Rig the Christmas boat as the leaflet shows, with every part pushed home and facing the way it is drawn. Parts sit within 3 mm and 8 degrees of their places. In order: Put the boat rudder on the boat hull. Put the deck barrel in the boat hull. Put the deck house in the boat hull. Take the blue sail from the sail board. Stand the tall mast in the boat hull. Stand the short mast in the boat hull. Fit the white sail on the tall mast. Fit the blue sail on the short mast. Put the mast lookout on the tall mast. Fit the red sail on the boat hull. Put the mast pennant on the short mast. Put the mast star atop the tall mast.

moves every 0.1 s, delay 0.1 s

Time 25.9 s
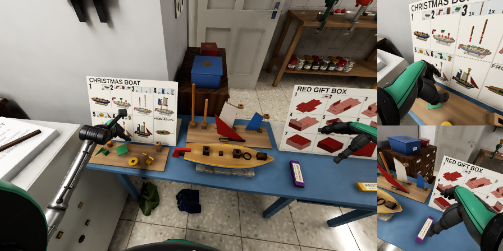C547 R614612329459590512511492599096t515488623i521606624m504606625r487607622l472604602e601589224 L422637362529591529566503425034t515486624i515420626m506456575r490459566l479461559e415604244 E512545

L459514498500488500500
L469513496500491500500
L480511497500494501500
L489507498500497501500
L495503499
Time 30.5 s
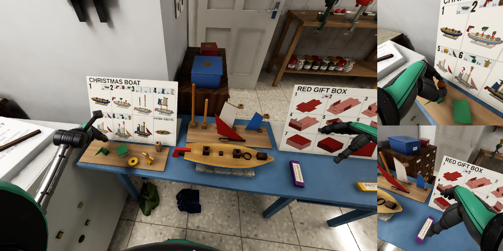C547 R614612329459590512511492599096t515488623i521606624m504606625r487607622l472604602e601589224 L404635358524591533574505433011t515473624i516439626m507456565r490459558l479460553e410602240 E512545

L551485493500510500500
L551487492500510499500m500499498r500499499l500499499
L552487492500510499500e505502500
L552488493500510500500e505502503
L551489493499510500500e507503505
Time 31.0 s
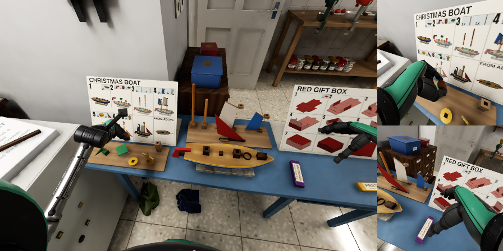C547 R614612329459590512511492599096t515488623i521606624m504606625r487607622l472604602e601589224 L432627354530591528561505421012t515473624i516439626m507455562r490458556l478459551e414604238 E512545

L551490492499511499500
L552490492500511499500
L552491492500511499500
L552492493500511499500
L552492493500511500500
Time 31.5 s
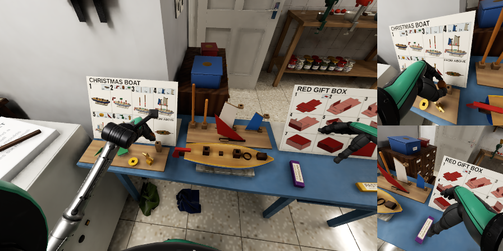C547 R614612329459590512511492599096t515488623i521606624m504606625r487607622l472604602e601589224 L461622349535591521544504410012t515473624i516439626m507455562r490458556l478459551e419606242 E512545

L552492493500511500500e513503514
L552494492499511499500
L552495492499511499500
L553495492500511500500t502486497r499499499e513500519
L552495492500511500500e508498524
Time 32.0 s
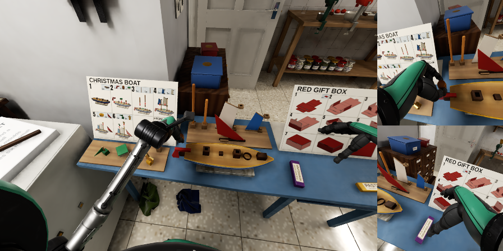C547 R614612329459590512511492599096t515488623i521606624m504606625r487607622l472604602e601589224 L490619344538591513525503403012t515473624i516439626m507455562r490458556l478459551e429608249 E512545

L552496492500510499500e508497527
L552498492500510499500e512496526
L552499493500510499500e514494527
L553499492500509499500e513490532
L553501492500509499500e512487537
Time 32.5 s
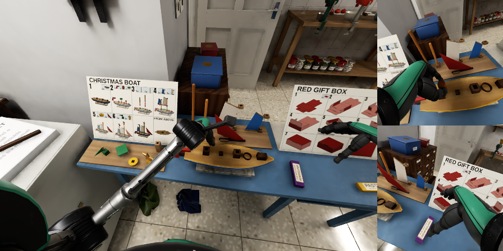C547 R614612329459590512511492599096t515488623i521606624m504606625r487607622l472604602e601589224 L519618340540591506506504400012t516473625i516439626m507455562r490457556l478458551e435606263 E512545

L552504492500508499500e513484538
L551507492499508499500e520485530
L546511493499507500500e526491515
L540515494500506500500e526496505
L527516496500504499500
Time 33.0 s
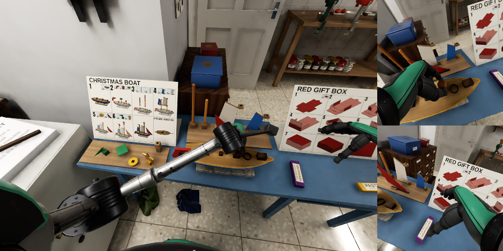C547 R614612329459590512511492599096t515488623i521606624m504606625r487607622l472604602e601589224 L544621336540592500493503400012t516473625i516439626m507455562r490457556l478458551e445599279 E512545

L514515498500502499500
L506510499500501499500
L502505499
hold
L500500500
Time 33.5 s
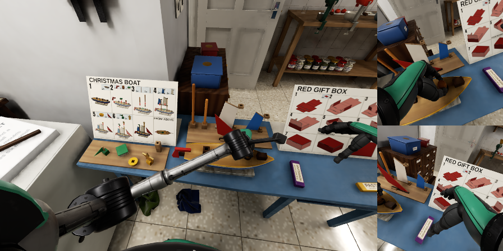C547 R614612329459590512511492599096t515488623i521606624m504606625r487607622l472604602e601589224 L552628334541591498488503401012t516473625i516439626m507455562r490457556l478458551e451599279 E512545

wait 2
L500501501
L500503501500501502500
L500504501
L500504501501501502500
L500505500
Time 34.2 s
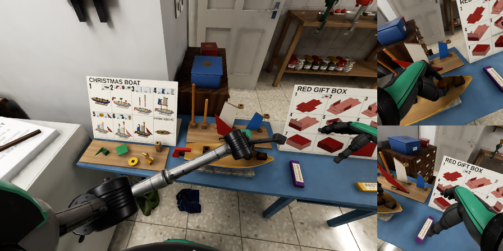C547 R614612329459590512511492599096t515488623i521606624m504606625r487607622l472604602e601589224 L552629335539592498488503401012t516473625i516439626m507455562r490457556l478458551e451599279 E512545

L500504500500500501500
L500505499
L500505500
L500505500
L500505500
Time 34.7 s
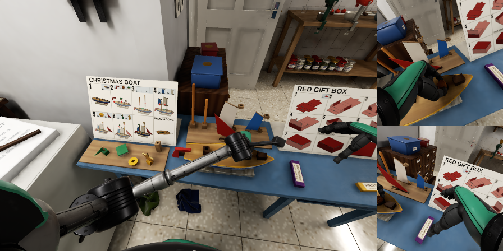C547 R614612329459590512511492599096t515488623i521606624m504606625r487607622l472604602e601589224 L552632335538593498487503401012t517473625i516439626m507455562r490457556l478458551e452599279 E512545

L500504500
hold
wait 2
L499503500t500493498i501506498
L499504500t500499500i500500501
Lt500501500i500499500
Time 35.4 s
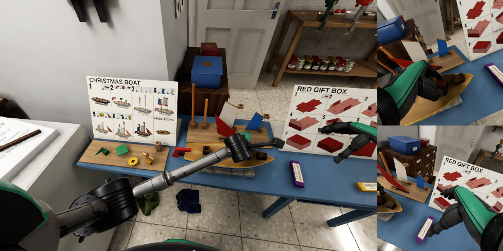C547 R614612329459590512511492599096t515488623i521606624m504606625r487607622l472604602e601589224 L552633335538593498487504401012t517474625i516439626m507455562r490457556l478458551e452599279 E512545

Lt500502500i500499500
Lt500502500i500499499
Lt500502500i500498500
Lt499507499i499490499m500501504r500501504l500501503
L500498500t498511499i499486499
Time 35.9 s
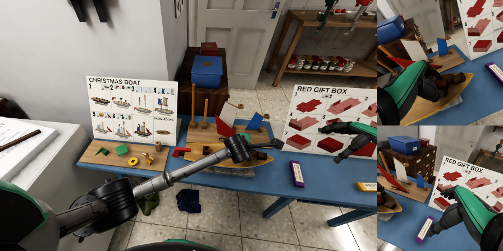C547 R614612329459590512511492599096t515488623i521606624m504606625r487607622l472604602e601589224 L552634335538593498487503401018t517477625i516435626m507455563r490457556l478458551e452599278 E512545

L500489500t499514500i500483500m500502508r500502507l501502506
L497480501t499516500i500483500m500501507
L484480506500502500500t500510500m500500506r500499503l500500503
L469484512501505500500t500504500r500500502l500500502e471496510
L457490515501507501500m500499502r500500502e459495510
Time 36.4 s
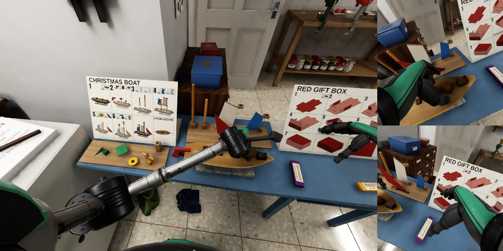C547 R614612329459590512511492599096t515488623i521606624m504606625r487607622l472604602e600589224 L547627337537593498485504401048t515496624i515411625m507457573r490459563l478460558e449599280 E512545

L451494516500508501500r500501502
L449498516500509501500l501500501
L450499515501510501500
L450501513501510501500
L449502512501510501500
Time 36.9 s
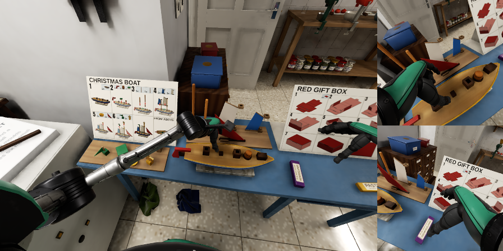C547 R614612329459590512511492599096t515488623i521606624m504606625r487607622l472604602e601589224 L521625345535594494469505405048t515496625i515411625m507456574r490460566l479461559e425595282 E512545

L448503512501511502500
L448503511501511502500
L448504510500511501500
L448504509500512501500
L448505508501512502500
